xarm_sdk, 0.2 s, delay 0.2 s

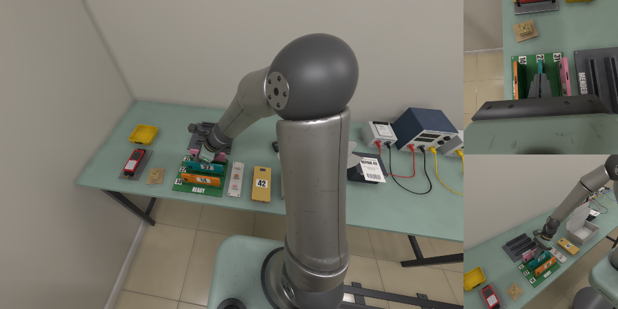R 391 358 113, 1 56 -83, 100 -1 0, 2. Camera 5 161 709, 58 8 -81, 15 -99 0
arm.set_servo_cartesian([391.5, 357.5, 112.7, 179.8, -33.9, 89.8])
arm.set_gripper_position(13)

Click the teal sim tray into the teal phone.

arm.set_servo_cartesian([391.8, 357.3, 106.4, 179.9, -33.9, 89.7])
arm.set_gripper_position(2)
